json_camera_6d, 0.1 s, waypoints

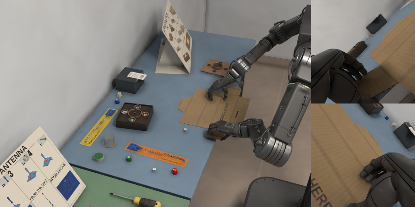R 307 -24 1912, 2 80 60, -100 0 3, 48, tips 12 9 104, 18 70 105, 3 70 105, -10 70 102, -23 72 92. L 267 135 1693, -37 57 73, 77 63 -11, 42, tips 13 -11 105, 18 -66 105, 4 -66 105, -10 -66 102, -23 -68 92. Base. Camera 1920, -3 -80 -60
{"right": {"position": [0.307, -0.024, 1.912], "rotation": [-0.027, 0.596, -0.802, -0.999, 0.000, 0.033], "gripper": 0.048, "thumb": [0.012, 0.009, 0.104], "index": [0.018, 0.070, 0.105], "middle": [0.003, 0.070, 0.105], "ring": [-0.010, 0.070, 0.102], "little": [-0.023, 0.072, 0.092]}, "left": {"position": [0.267, 0.135, 1.693], "rotation": [0.523, -0.519, 0.676, 0.766, 0.634, -0.106], "gripper": 0.042, "thumb": [0.013, -0.011, 0.105], "index": [0.018, -0.066, 0.105], "middle": [0.004, -0.066, 0.105], "ring": [-0.010, -0.066, 0.102], "little": [-0.023, -0.068, 0.092]}, "base": [0.000, 0.000, 0.000]}

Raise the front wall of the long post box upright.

{"right": {"position": [0.309, -0.018, 1.918], "rotation": [-0.030, 0.598, -0.801, -0.999, -0.011, 0.030], "gripper": 0.048, "thumb": [0.016, 0.011, 0.105], "index": [0.018, 0.069, 0.105], "middle": [0.003, 0.070, 0.105], "ring": [-0.010, 0.069, 0.102], "little": [-0.023, 0.071, 0.092]}, "left": {"position": [0.271, 0.120, 1.682], "rotation": [0.525, -0.517, 0.676, 0.768, 0.630, -0.114], "gripper": 0.040, "thumb": [0.013, -0.013, 0.105], "index": [0.018, -0.066, 0.105], "middle": [0.004, -0.066, 0.105], "ring": [-0.010, -0.067, 0.102], "little": [-0.023, -0.068, 0.092]}, "base": [0.000, 0.001, 0.000]}
